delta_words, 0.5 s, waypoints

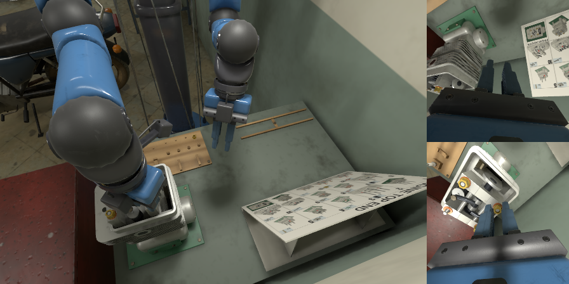R -126 409 133, 0 100 0, 94 0 -35, 19. L 23 438 282, -10 91 -41, 97 0 -24, 20. Base. Camera 714, 0 84 54, 100 -1 0

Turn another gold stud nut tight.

R ccw 61 close 1 L left 1 down 1 B500500500
